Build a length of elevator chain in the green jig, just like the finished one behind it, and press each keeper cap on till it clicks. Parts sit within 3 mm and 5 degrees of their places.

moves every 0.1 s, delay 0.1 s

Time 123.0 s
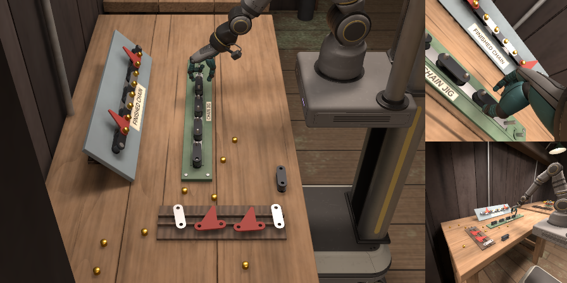C542 R494727575498600500400498498021t513516604i513563605m505536562e574623580

R504496492
hold
R500500500
hold
hold
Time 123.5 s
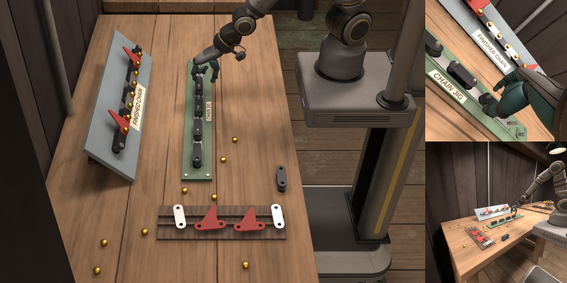C542 R495726573498600500400498499021t513516604i513563605m505536562e576622578

Re500500495
R500500500t500499500i500501500e501501494
R505500492500500499500e505500486
R511500481e511500478
R517500470e517500472
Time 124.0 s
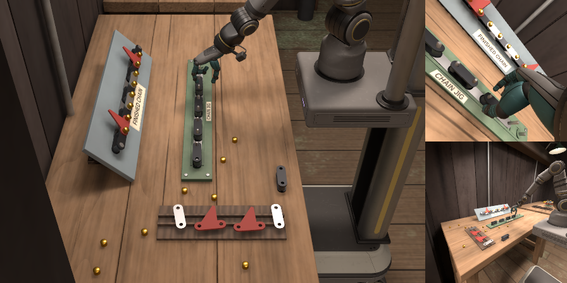C542 R497726571499600500400499498022t513515604i513563605m505536562e577622575

R521499463
R525499455500501500500
R529499449
R533499442500501500500
R536499438e538506472
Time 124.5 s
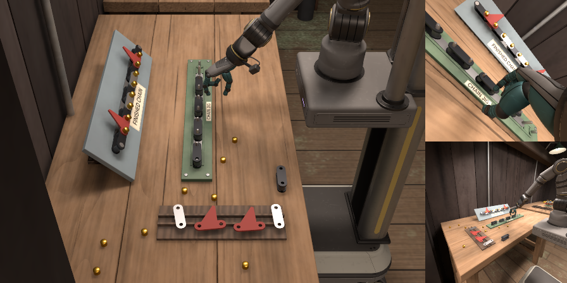C542 R506726555499600500400499499022t513515604i513563605m505536562e585623565

R538499435
R538500434
R538500434500500499500
R538500434
R538500435
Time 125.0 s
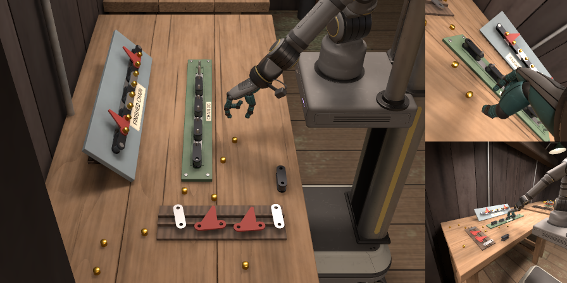C542 R522726526499600501400499500022t513515604i513563605m505536562e601626554

R539500435499501499500e516510487
R538500435e507509488
R538501436e500508487
R535505439e497511483
R533510444e497515478
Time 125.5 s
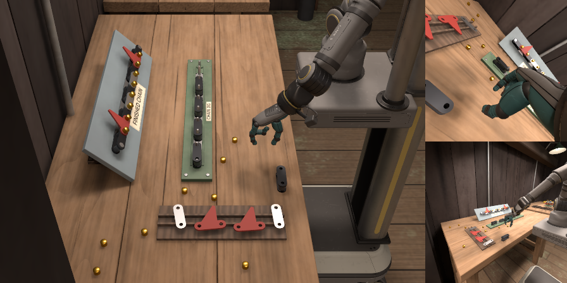C542 R536726502500600500400500501022t513515604i513563605m505536562e605629549

R526513455e497516478
R518514468500501499500e498514482
R510510483
R504505493
hold
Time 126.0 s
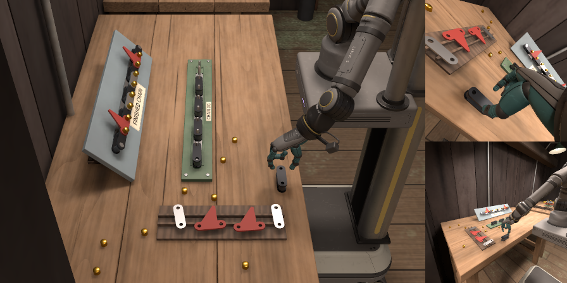C542 R545731487500600501400500502022t513515604i513563605m505536562e604635542

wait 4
R498499501
hold
hold
hold
R500507501
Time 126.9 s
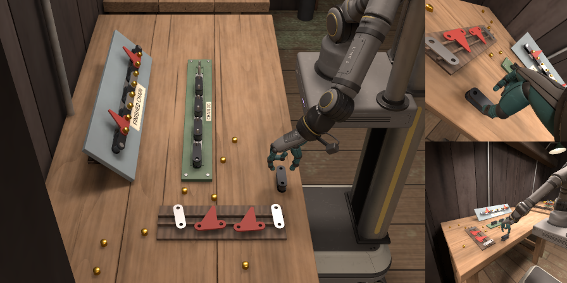C542 R545731487500600501400500502022t513515604i513563605m505536562e604635541

R500515501499499501500
R500519501
R499518502
R499512502t500505500i500495500
R499507502t500501500i500499500
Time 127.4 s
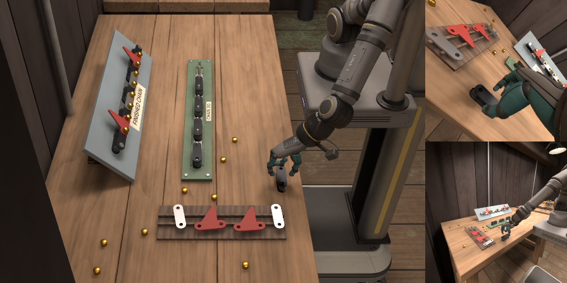C542 R545737487499600500400499501020t513516604i513562605m505536562e605638538

Rt500505500i500495500
Rt500499500i500501500
hold
R499500501t500503500i500495500
Ri500495500
Ri500495500
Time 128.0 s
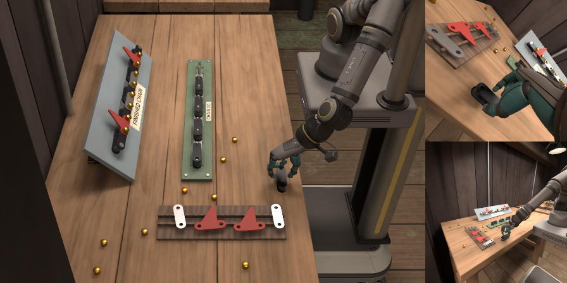C542 R545738487499600500400499502018t513518604i513560605m505536562e605639538

Rt500504500i500494500
hold
Rt500499500i500498499
Rt500504499i501494498
Rt501510497i502489496m500500498
